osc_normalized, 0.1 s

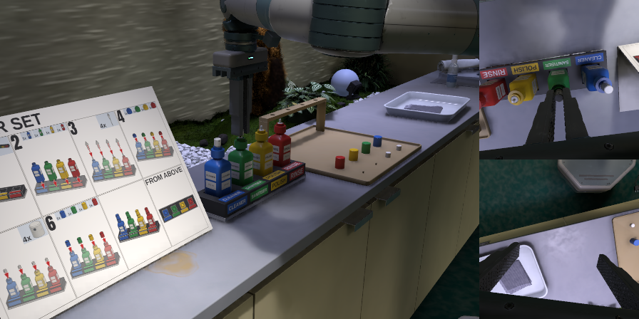R 480 -260 309, 0 0 -100, 14 99 0, 128. L 483 587 162, 0 0 -100, -24 97 0, 13. Base. Camera -354 1265 458, 74 -60 -32, -63 -78 1

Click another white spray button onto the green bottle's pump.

[0.000, 0.000, 0.000, 0.000, 0.000, 0.000, -1.00, -0.002, -0.003, -0.016, 0.000, 0.000, 0.000, 1.00, 0.000, 0.000, 0.000]
